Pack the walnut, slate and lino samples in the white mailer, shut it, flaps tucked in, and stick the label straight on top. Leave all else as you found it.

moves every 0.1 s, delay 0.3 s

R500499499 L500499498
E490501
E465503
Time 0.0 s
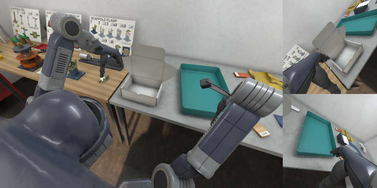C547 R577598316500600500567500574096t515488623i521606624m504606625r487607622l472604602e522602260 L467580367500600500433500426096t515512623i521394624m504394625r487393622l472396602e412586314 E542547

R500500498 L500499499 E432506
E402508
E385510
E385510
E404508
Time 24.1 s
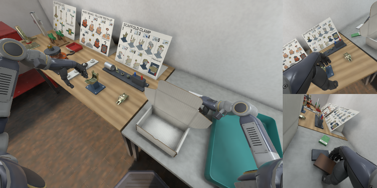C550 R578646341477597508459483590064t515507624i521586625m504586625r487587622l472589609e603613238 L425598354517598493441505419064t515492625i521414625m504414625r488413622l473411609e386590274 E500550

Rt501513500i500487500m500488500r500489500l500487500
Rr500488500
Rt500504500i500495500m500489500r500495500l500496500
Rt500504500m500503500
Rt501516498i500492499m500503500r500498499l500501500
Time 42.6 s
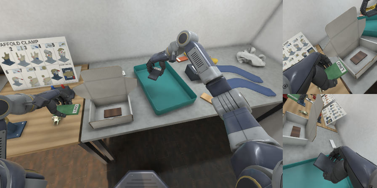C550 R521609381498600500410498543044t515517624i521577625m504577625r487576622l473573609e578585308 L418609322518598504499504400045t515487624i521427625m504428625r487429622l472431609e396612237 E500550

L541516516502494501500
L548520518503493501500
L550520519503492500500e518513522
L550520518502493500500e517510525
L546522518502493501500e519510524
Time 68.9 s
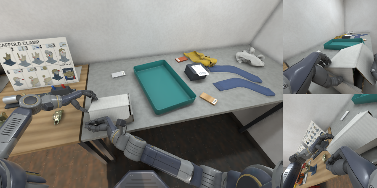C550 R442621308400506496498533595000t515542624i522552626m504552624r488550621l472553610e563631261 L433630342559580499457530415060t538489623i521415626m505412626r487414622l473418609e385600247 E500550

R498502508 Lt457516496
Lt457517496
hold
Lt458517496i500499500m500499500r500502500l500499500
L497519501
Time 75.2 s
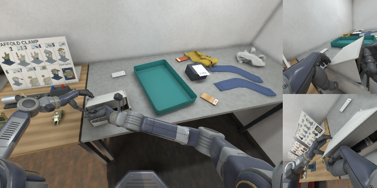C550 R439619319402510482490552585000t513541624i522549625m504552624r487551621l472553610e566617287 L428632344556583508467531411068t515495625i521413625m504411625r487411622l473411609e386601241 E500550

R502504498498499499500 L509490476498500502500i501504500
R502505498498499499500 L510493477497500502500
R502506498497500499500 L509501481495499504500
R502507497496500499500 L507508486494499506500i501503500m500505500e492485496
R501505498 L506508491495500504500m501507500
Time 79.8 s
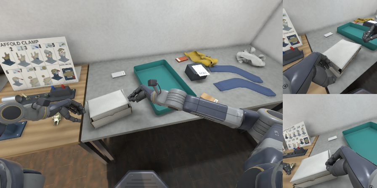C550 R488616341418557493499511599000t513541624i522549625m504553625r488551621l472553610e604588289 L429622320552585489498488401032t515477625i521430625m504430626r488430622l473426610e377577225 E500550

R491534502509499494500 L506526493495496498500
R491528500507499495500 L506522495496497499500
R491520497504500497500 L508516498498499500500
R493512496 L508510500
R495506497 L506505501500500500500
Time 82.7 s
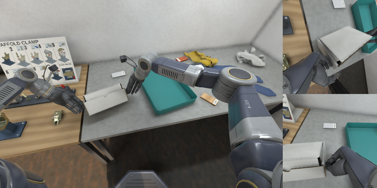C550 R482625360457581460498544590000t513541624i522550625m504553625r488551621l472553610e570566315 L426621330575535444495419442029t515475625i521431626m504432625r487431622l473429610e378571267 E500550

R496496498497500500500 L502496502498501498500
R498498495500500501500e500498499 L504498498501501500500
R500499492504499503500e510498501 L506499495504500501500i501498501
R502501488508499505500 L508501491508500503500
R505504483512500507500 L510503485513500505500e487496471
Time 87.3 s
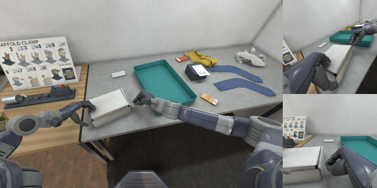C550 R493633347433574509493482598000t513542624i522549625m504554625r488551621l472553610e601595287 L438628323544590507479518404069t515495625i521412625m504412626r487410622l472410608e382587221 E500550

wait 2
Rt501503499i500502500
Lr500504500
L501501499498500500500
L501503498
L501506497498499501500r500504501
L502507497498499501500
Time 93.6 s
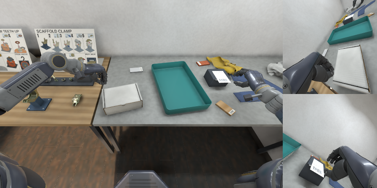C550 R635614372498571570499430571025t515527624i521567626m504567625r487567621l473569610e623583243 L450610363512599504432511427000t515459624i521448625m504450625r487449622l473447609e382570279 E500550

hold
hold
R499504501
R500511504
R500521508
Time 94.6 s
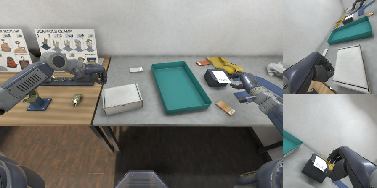C550 R635623376498571570499430571025t515527624i521567626m504567625r487567621l473569610e620590249 L450610363512599504432511427000t515459624i521448625m504450625r487449622l473447609e382570279 E500550

R499505512
R499503507t500503500i500495500m500496500r500496500l500495500
R499500503t500504500i500494500m500495500r500495500
R499499500i500494499m500495500r500495500l500494500
Rt500503500i500494499m500495500r500495500l500494500
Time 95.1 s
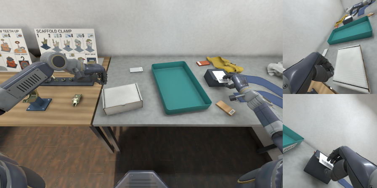C550 R635632386498571570499430571025t515527624i521567626m504567625r487567621l473569610e615594261 L450610363512599504432511427000t515459624i521448625m504450625r487449622l473447609e382570279 E500550

Rt500503500i500495500m500495500r500495500l500494500
Rt500503500m500495500r500495500l500494500
Rt500504500i500496500m500495500r500495500l500494499
Ri499500500m500500499r500495500l500495499
Rt500505500m500500499r500495500
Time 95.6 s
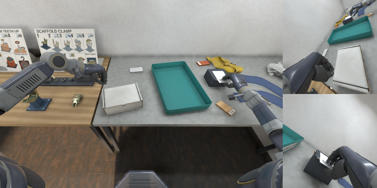C550 R635632387498571570499430571013t515531624i521559625m504560625r487560622l473561610e615594262 L450610363512599504432511427000t515459624i521448625m504450625r487449622l473447609e382570279 E500550

Rt500504499i500497499m500497499r500496500l500498500
Rt500507497i500494498m500496499r500499499
Rr500498499
R500500500t501506498
R500496500t500503499
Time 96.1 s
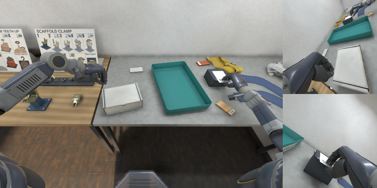C550 R635632387498571571498429571008t515533625i521557626m504557625r487553622l473553609e615594262 L450610363512599504432511427000t515459624i521448625m504450625r487449622l473447609e382570279 E500550

R500489499t500504499
R500477499i500496499r501498499
R499467498t501504499m500499500
R497462497t501505499i500496499m500498500
R493463497501500500500l500499500
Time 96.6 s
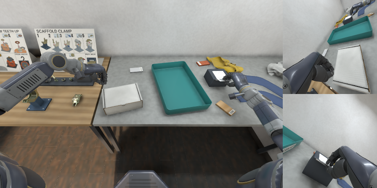C550 R635630387498571571499429571000t515538623i521553624m504554624r487552621l473552609e616593262 L450610363512599504432511427000t515459624i521448625m504450625r487449622l473447609e382570279 E500550

R484468496t500505499i499496499r500501500
R473474495501499500500i499495498m500497499l500498500
R461481492502498500500
R452486489503498500500t501506498
R446489488504497500500
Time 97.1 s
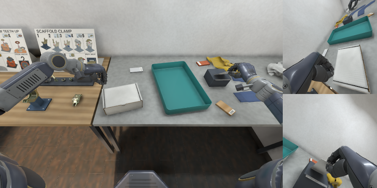C550 R632611386499570571499429570000t515540623i521552625m504553625r488551621l473552609e622582257 L450610363512599504432511427000t515459624i521448625m504450625r487449622l473447609e382570279 E500550

R443490488504497500500r500501500
R443491489503498501500
R443491489503498501500
R443492488503497500500m500497499
R443492488503497500500
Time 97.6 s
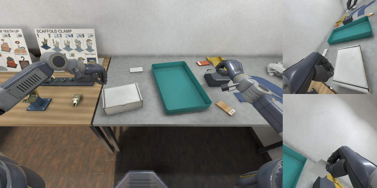C550 R605604382496566575496425566000t515540623i520551624m504553625r488552621l473550609e622586249 L450610363512599504432511427000t515459624i521448625m504450625r487449622l473447609e382570279 E500550

R443493488503497500500r500501500e486521509
R443494488503497500500e484522511
R443496488503497501500e480525513
R444498488503498501500t500506498e476527514
R444500488504498500500e472528514
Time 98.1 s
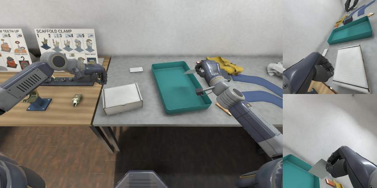C550 R573599376492562578493422562000t515540623i520551624m504552625r488553621l473550609e615598251 L450610363512599504432511427000t515459624i521448625m504450625r487449622l473447609e382570279 E500550

R443502488503497500500e468528514
R444504488503497501500e465526513
R444505488503498501500e463524511
R444507488503498501500e462522510
R444509488503497501500i500495499m501497498r500501500e462519509
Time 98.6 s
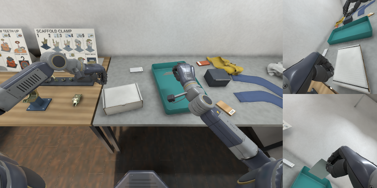C550 R541598370488557581491418557000t515540623i520551624m504552625r488553621l473550609e601613258 L451610363512599504432511427000t515459624i521448625m504450625r487449622l473447609e382570279 E500550

R444509488503497500500e464514511
R445509488503498500500e468509515
R445509488503498501500e471504520
R444508488503497501500e472499524
R446507488503497501500e473495527
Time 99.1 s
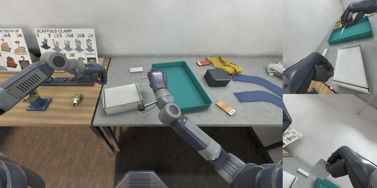C550 R509602364484553583490415552000t515540623i521551625m504552624r488554621l473550609e581624264 L451610363512599504432511427000t515459624i521448625m504450625r487449622l473447609e382570279 E500550

R450507489503498501500e473493526
R463505491502498501500e478494520
R478503493
R491500497501499500500
R498499498
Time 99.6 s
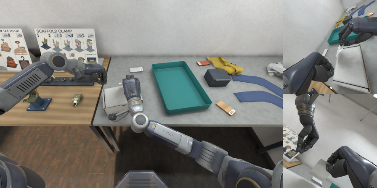C550 R479607359480548585489412547000t515540623i521551625m505551624r488554621l473550609e565624277 L451610363512599504432511427000t515459624i521448625m504450625r487449622l473447609e382570279 E500550

hold
hold
hold
hold
hold
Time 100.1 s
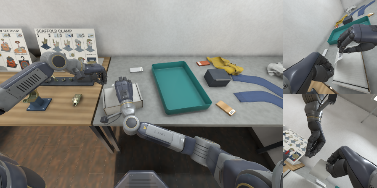C550 R473608358479547586488412545000t515540623i521551625m505551624r488554621l473550609e562623280 L451610363512599504432512427000t515459624i521448625m504450625r487449622l473447609e382570279 E500550

R502500499
hold
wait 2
R502502499500499500500 L502502500
R502506499500498500500 L504507501
R502511500500496500500 L506513503
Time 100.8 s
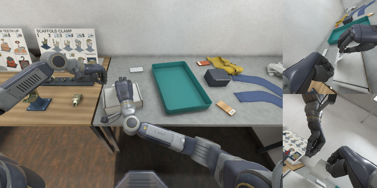C550 R473608357479547586488412545000t515540623i521551625m505551624r488554621l473550609e562623280 L451610363512599504432512427000t515459624i521448625m504450625r487449622l473447609e383570279 E500550

R503515500500495500500 L508517505
R503516497500496500500t500505499i500495498m500496498r500501500l500499500 L513516506500501501500
R503516493 L518514506
R504516491 L522512505e510501515
R503514491t501507498i499495498 L524511504
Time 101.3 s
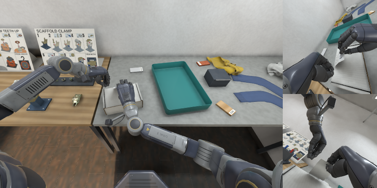C550 R474614358474547584485412545000t515540623i521551625m505551624r488554621l473550609e565624277 L453617365512599504432511427000t515459624i521448625m504450625r487449622l473447609e384573281 E500550

R503512492 L524511505
R503510494 L524513505
R502507496 L519513504
R501505497 L512512502
R501504497 L506512500e504504503
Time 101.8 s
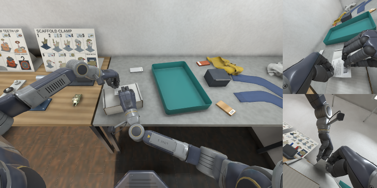C550 R474621354473547584485412544000t515539624i521551625m504551624r488555621l473549609e566626271 L464623368512599504432511428000t515459624i521448625m504450625r487449622l473447609e390575288 E500550

R501502497 L503511499
R501501498 L501507499
R501501499t500505498i500496498m500498499 L500508499t501488496i500508498m500503499
Rt500502500i500499500m500499500 Lt503478490i499513495m500506497
Rt500499500i500501500m500501500r500501500l500501500 Lt504474487i499516493m500507497
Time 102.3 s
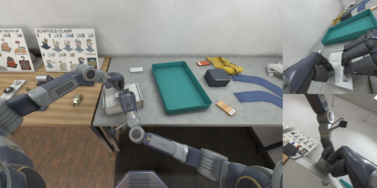C550 R475625353473547584485412545000t515539624i521551625m504551624r488555621l473549609e567627270 L470629370512599505432512428000t515459624i521448625m504450625r487449622l473447609e394578292 E500550

Rt500498500i500502500m500502500r500503500l500502500
Rt500496500i500504500m500504500r500504500l500504500 L499507498t504477488
Rt500495500i500505500m500505500r500505500l500505500
Rt500490500i500510500m500510501r500507501l499516500
Rt500490500i500509500m500509501r500505501l499513500
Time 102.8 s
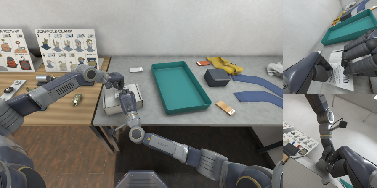C550 R475625353473547584485412545000t515537624i521552625m504552624r488557621l473551609e566627270 L470630370512599505432512428000t514455623i516448625m504452624r487449622l473447609e394578292 E500550

Rt499491500
Rt499494500l500503500
Rm500501500
R501499498t499499500
R501499497t499501500
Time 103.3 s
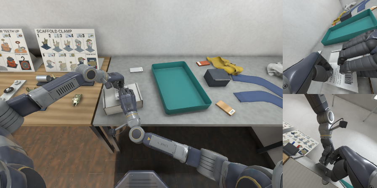C550 R475625353473547584485412545023t516525624i521564625m504563625r488564622l472566609e567627270 L470630370512599505432512428000t513455622i517448626m504452624r487449622l473447609e394578292 E500550

R502499495t499502500
R502499493t499503500r500501500
R502499490t498503500
R503499487
R502498486t499502500e505502492
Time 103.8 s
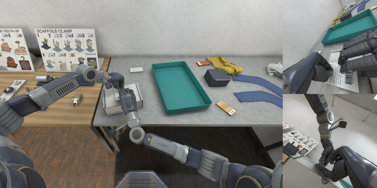C550 R475625352473547584485412544024t516524624i521564625m504564625r488564622l472567609e567627269 L471630370512599505432512428000t514455622i517448626m504452623r487449622l473447609e394578292 E500550

R502499489t500502500e504501494
R502500496t501503500
Rt501502500
R500500500
hold
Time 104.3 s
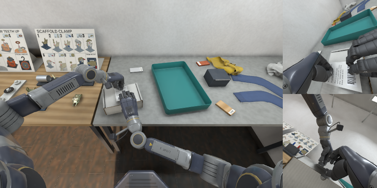C550 R476625347473547584485412544021t514528625i521564625m504564625r488565622l472567609e568628265 L470630370512599505432512428000t514455622i517448626m504453623r487449622l473447609e393578292 E500550

hold
hold
R500500500
hold
R500500501
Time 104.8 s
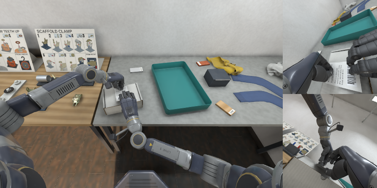C550 R476625347473547584485412545019t515529624i521564625m504564625r488565622l472567609e568628265 L470630370512599505432512428000t514455622i517448626m504453623r487449622l473447609e394578292 E500550

hold
hold
hold
R503500493
R507500487
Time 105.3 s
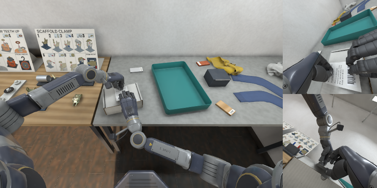C550 R476625347473547584485412545019t515529624i521564625m504564625r488565622l472567609e568628265 L470630370512599505432512428000t514455622i517448626m504453623r487449622l473447609e394578292 E500550

R514502487 L498506499
R519504491500501500500 L498504500
R518508497500504501500 L498500501
R515511502500505501500 L498497502
R509511504500504500500
